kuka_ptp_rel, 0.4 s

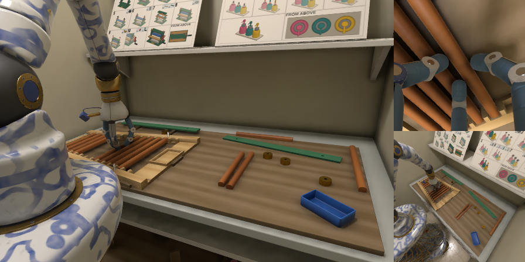R joints -22 38 6 107 -6 34 1, 466 199 842, 1 1 -100, 87 50 1, 29, tips 0 -22 146, 19 12 147, -19 11 146. Torso joints 539. Base. Camera -128 -398 1147, 84 43 -32, 44 -90 -5

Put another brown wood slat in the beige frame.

PTP_REL {A1 0.39, A2 -0.59, A3 0.09, A4 0.37, A5 0.04, A6 0.22, A7 -0.33}
GRIP(33.3)
SET_middle({middle_x 0.0, middle_y -0.2, middle_z 0.6})
